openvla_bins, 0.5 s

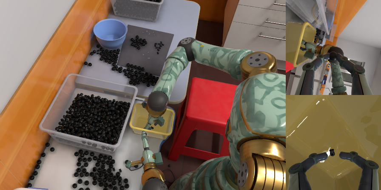R 36 120 1017, -6 58 81, 74 -52 43, 16, tips 0 -14 85, 0 14 85. L 4 121 817, -15 -74 65, -16 -63 -76, 5, tips 0 8 97, 0 -8 97. Camera 1604, 3 -61 -79

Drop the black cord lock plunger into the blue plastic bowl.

127 131 132 128 128 128 49 128 128 128 128 128 128 128 128 128 128 128 128 0 128 128 128 128 128 128
